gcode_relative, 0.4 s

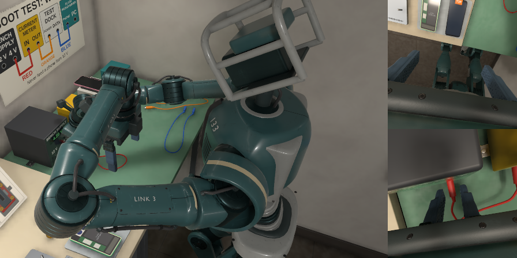R 657 -65 57, 39 -1 -92, 0 -100 2, 27. L 327 131 322, 0 0 -100, 0 -100 0, 110. Base. Camera -5 700 970, 20 -73 -65, -94 -33 8

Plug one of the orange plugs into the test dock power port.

T1 G91 G1 X-29.9 Y-51.9 Z42.6 A0.4 B-0.8 C3.7 S29.8
